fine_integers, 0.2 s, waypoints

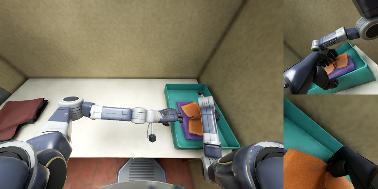R 408 -459 53, 0 1 -100, 0 -100 -1, 2, tips 15 35 125, 21 53 126, 2 50 127, -13 47 122, -28 49 109. L 321 -185 161, 8 -47 -88, -13 87 -48, 58, tips 15 -10 124, 21 -83 125, 4 -83 125, -13 -84 122, -28 -85 109. Base. Head 0 52. Camera 109 -1 694, 62 0 -79, 0 -100 0
40841,-45914,5253,-31364,-78,47,206,1464,3467,12515,2101,5334,12636,215,5012,12676,-1284,4731,12194,-2781,4933,10936,32133,-18495,16053,-2291,29983,-7580,5774,1501,-1034,12428,2100,-8326,12516,393,-8291,12502,-1253,-8350,12203,-2771,-8541,10908,0,0,0,15,9022

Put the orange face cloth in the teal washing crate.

40835,-45932,5288,-31358,-57,36,0,2048,7689,10218,1889,2873,11444,557,3621,11886,-1272,4757,12168,-2779,4954,10934,32109,-18564,16017,-2254,30040,-7404,5827,1495,-987,12414,2114,-8252,12494,389,-8296,12498,-1250,-8369,12204,-2750,-8528,10891,-4,-25,-2,-17,9025
